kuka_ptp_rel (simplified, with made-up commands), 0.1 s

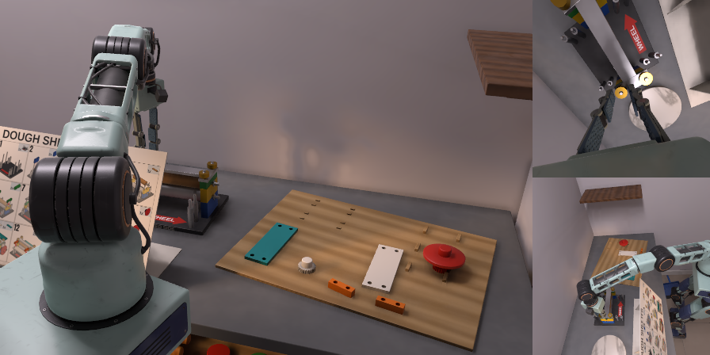R joints -33 71 5 30 -4 79 128, 610 395 952, 0 0 -100, -100 5 0, 32. Torso joints 408. Base. Camera -392 -474 1509, 80 41 -44, 47 -88 2

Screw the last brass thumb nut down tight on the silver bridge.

PTP_REL {A1 0.25, A2 0.52, A3 1.31, A4 -0.87, A5 -1.31, A6 0.54, A7 -11.10}
GRIP(39.6)
